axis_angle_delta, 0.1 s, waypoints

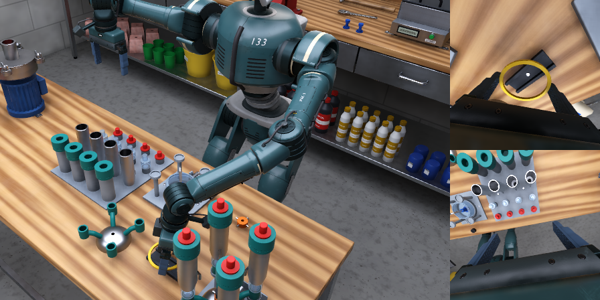R 340 -337 319, 0 0 -100, 0 -100 0, 110. L 618 133 35, 9 -15 -98, 86 51 0, 97. Base. Camera 1140 658 949, -65 -45 -61, -59 81 4

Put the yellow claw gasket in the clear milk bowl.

right position: 0.0 0.1 0.0
left position: -1.1 -0.6 2.1; rotation: 0.01 0.05 1.00 3.1; gripper: 9.5
base: 0.0 0.0 0.0
